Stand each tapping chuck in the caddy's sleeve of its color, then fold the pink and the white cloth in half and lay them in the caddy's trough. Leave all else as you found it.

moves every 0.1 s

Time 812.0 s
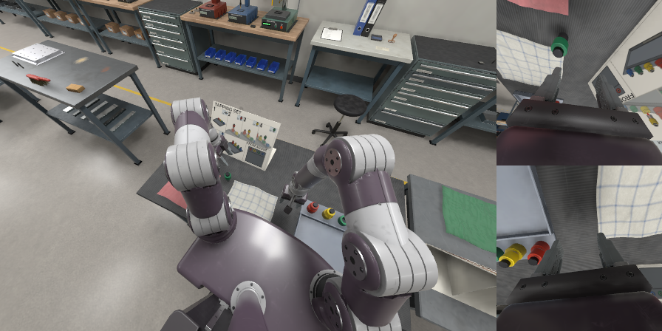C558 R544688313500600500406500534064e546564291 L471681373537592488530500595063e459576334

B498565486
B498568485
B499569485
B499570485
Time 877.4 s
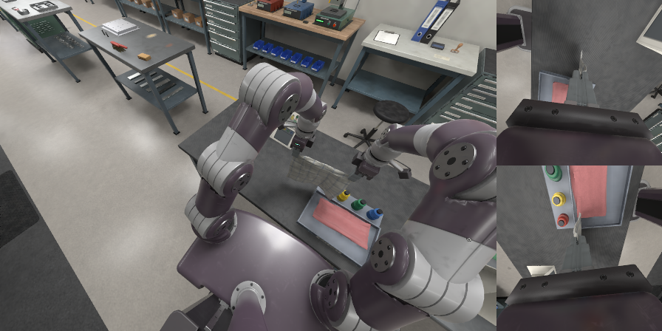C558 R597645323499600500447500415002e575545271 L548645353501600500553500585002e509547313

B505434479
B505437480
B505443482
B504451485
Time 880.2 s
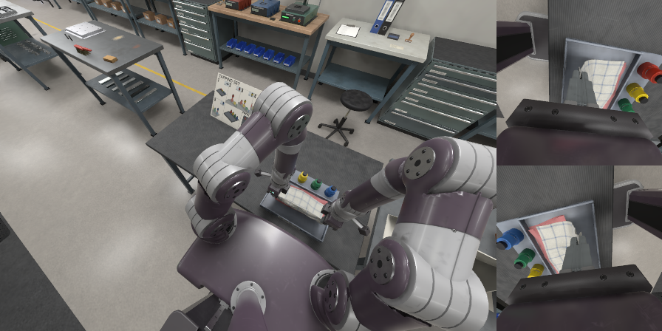C558 R575679290500600500444500417002e570554279 L528679323500600501556499583002e513555312

R504525505 L502524506
R515524521 L513523522
R520522529 L519521531
R520523528 L518522530
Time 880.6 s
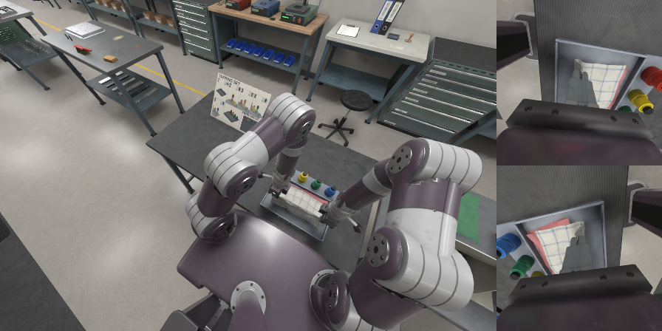C558 R578690295500600500444500417002e575564286 L531690328500600500556500583002e518565318

R517526523 L514526524
R513528517 L510528518
R510527513 L507527514
R508525510 L505524511
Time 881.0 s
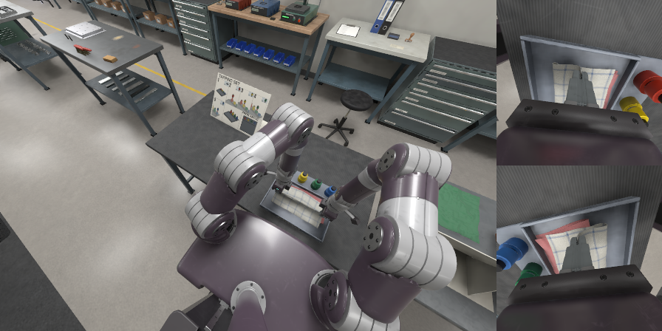C558 R584701303500600500444500417002e579575293 L537701336500600500556500583002e523576325

R506522508 L504521509
R505515506500500500536 L503515507500500500535
R504507504 L502507506
R502502502
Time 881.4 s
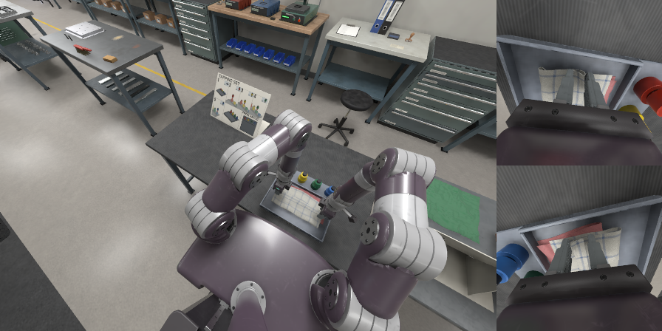C558 R586708306499600500444499417038e581581295 L538708339500600500556500583037e524583327

hold
hold
hold
L500500500
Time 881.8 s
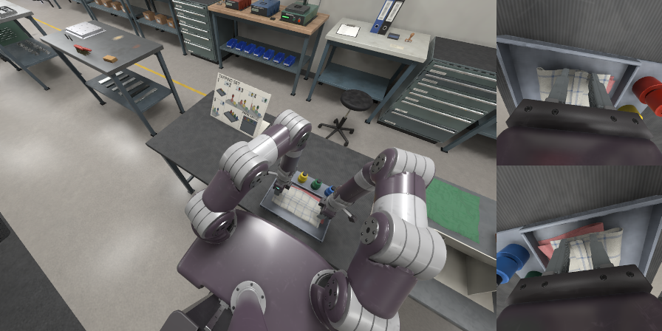C558 R587708307500600500444500417038e581582295 L539708339500600500556500583037e524583328

hold
hold
hold
R503499505 L503499504
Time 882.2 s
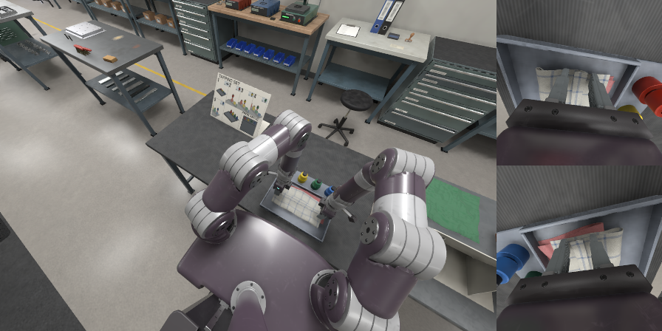C558 R587708307500600500444500417038e581582295 L539708340500600500556500583037e524583328

R507498510 L506499510
R510497514 L509498514
R509495514 L509495514
R506486510 L507486510
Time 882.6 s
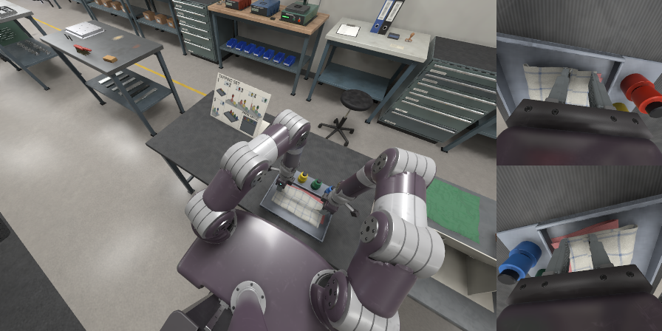C558 R590707312500600500444500417038e582582295 L542706345500600500556500583037e524584329

R503475504501500500507 L502475505501500500507
R499465494 L495465498
R497460485500500500515 L487460491500501500516
R494462473 L478462484
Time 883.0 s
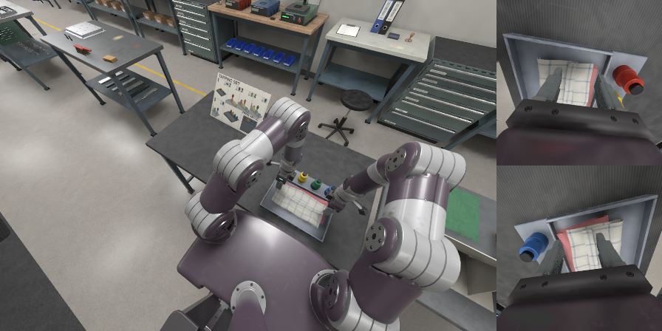C558 R590695311500600501444500417060e581571290 L541694344500600501556500583060e520572326

R492467464499500500514 L470467479500500500514
R491471461 L467471478
R492474464500501500506 L469474479499500501506
R494480472 L476480483499500501500
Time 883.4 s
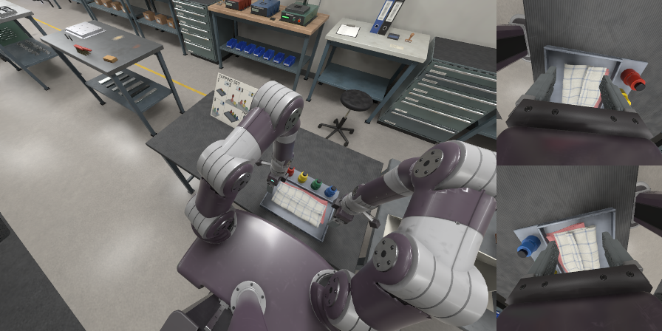C558 R587681295500600501443501418080e578557279 L528681336500600500556499583080e511559320

R495486480499500500500 L483486488
R498493489 L491493494
hold
hold
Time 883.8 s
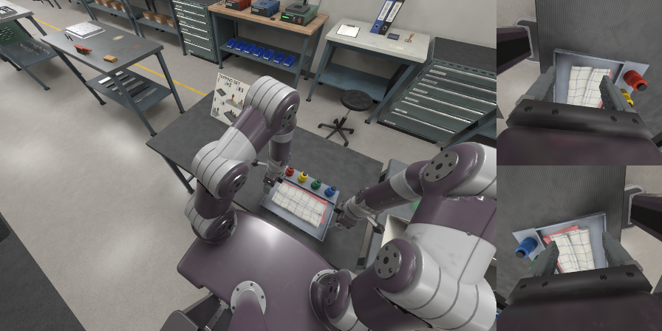C558 R587678291500600500444500417080e577554275 L525678334500600500556500583080e508555318

hold
R497507503500500500485 L504507499500500500485
R495517507500500500460 L509517499500500500460
R493531514500500500460 L517531500500500500460
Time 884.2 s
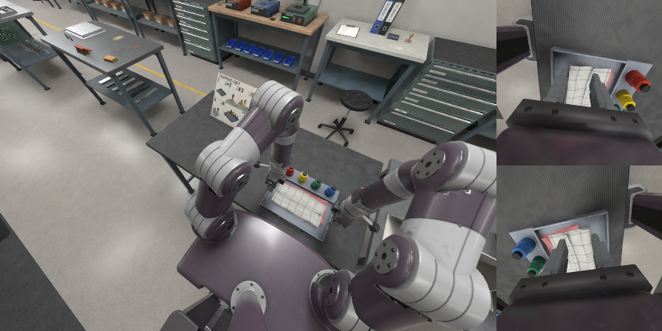C558 R586683294500600500443500418035e578557279 L527683334500600500556500583032e511558320

R491540519500500500463 L522540501500500500466
R490543519 L524543501
R491540516 L520540500
R493533509 L512533499
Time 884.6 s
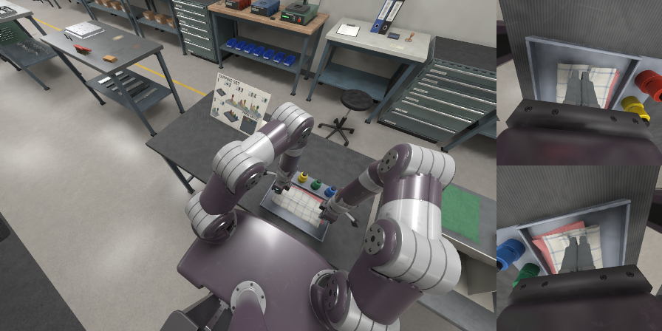C558 R582699300499600499444499417005e578572290 L535699334499600500556501583005e522573323

R496525504 L505525498
R499517501 L501517499
R500512501 L500512500
R501507502 L501507502
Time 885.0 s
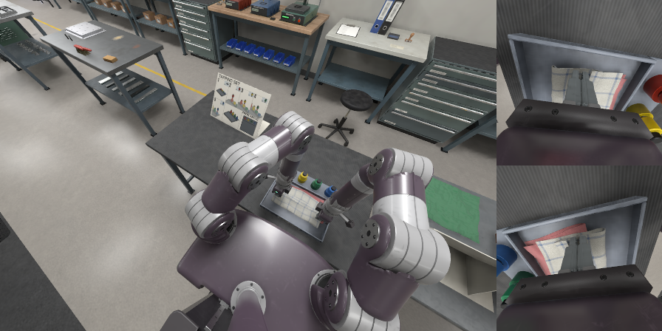C558 R582708302500600500444500417005e579581294 L537708334499600500556500583005e525582325

R502504503 L502504504
R504501505 L504501506
R505500507 L505500507500500500497
R506499510501500500497 L506499509
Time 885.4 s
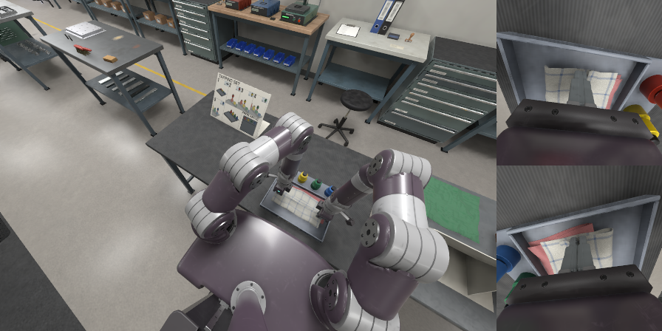C558 R584709304500600500443500418005e580582295 L539709337499600500556500583000e525583326

R507498511 L507498511500500500507
R508496512 L508497512
R508496512500500500507 L508496512
R508496512 L507496512
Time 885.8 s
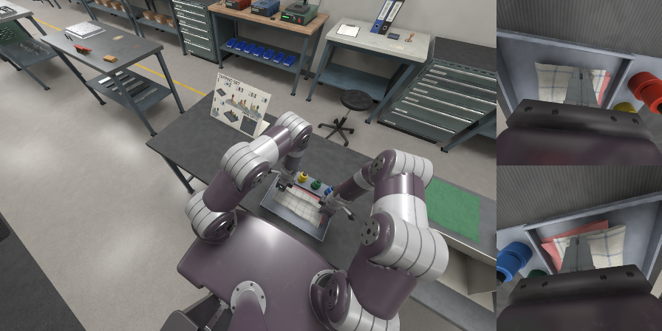C558 R587708309500600500444500417004e581582295 L542708341499600500556501583004e525584327

R507496511 L507496511
R506494510 L506495510
R505492507 L505493507
R503485504 L502486504
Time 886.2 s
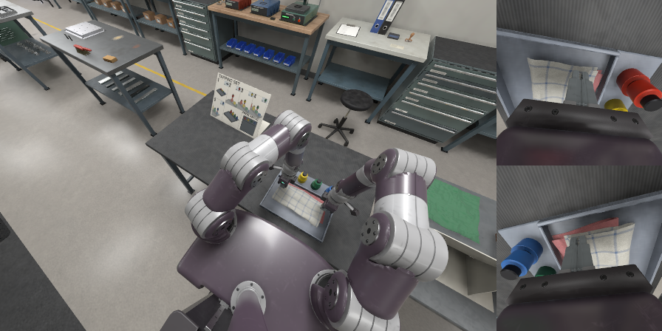C558 R590705313500600500444500417004e581581295 L545705346499600500556501583004e525584328

R501481502 L501480502
R500485500 L500485501
hold
hold
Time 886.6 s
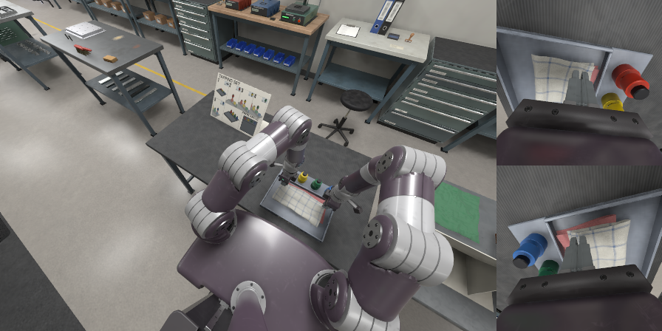C558 R590701314500600500444500417004e581577293 L545701347499600500556500583004e524579328

hold
L500499499
R499498499 L499497498
R498492499 L499491498
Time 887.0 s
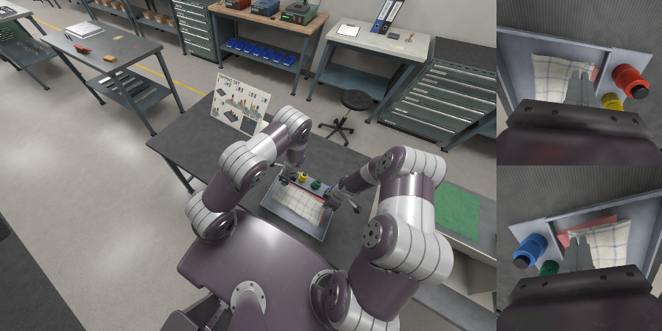C558 R590701314500600500444500417004e581577293 L545700346499600500556500583004e523579327

R498484497500500500515 L498484498500500500516
R498476490 L491476494
R497471481500500500540 L482471489500500500531
R495470471500500500528 L473470483
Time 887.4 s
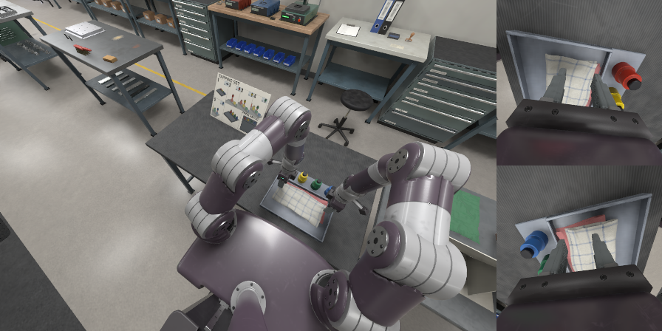C558 R589691309500600501444500417047e579569288 L541690343500600500556500583046e519571324

R493472464500500500524 L467472479500500500523
R493475463 L466475478
R494478466499500500510 L468478480500500500510
R496483473 L475483485
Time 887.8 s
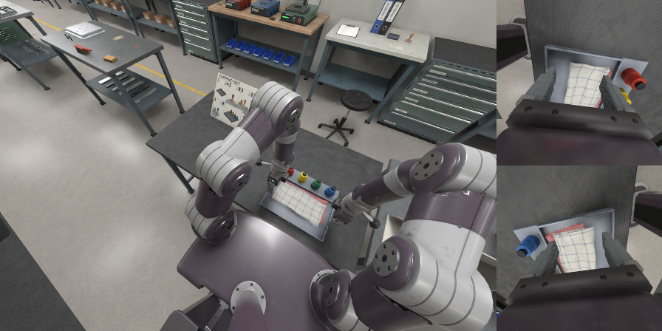C558 R587681295500600501444501417080e578557278 L528680336500600501556499583080e511558320

R497488482 L483488490
R498493491 L491494495
hold
L499499499
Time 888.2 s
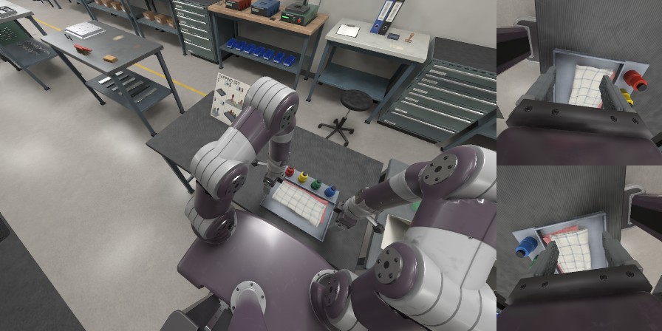C558 R587678292500600500444500417080e577554274 L525678334500600500556500583080e508555318

hold
hold
hold
hold
hold
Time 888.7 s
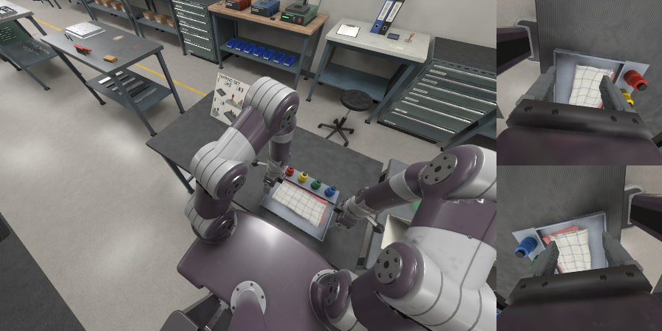C558 R587678292500600500444500417080e577554274 L525678334500600500556500583080e507555317

hold
hold
hold
hold
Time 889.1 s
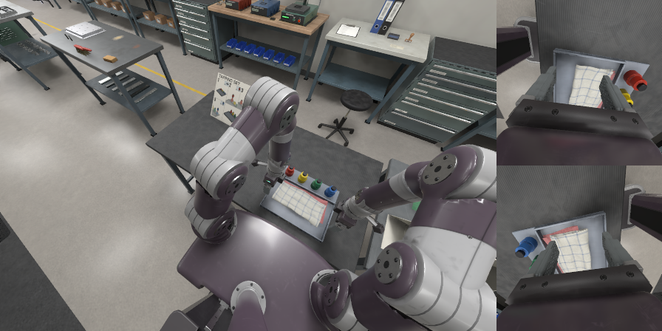C558 R586678292500600500444500417080e576554274 L525678334500600500556500583080e507555317

hold
hold
hold
hold
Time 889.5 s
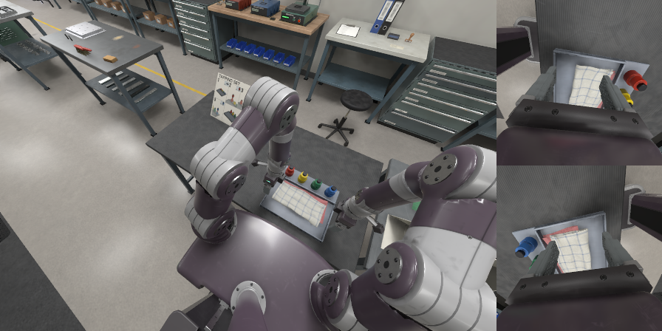C558 R587678292500600500444500417080e576554274 L525678334500600500556500583080e507555317

done
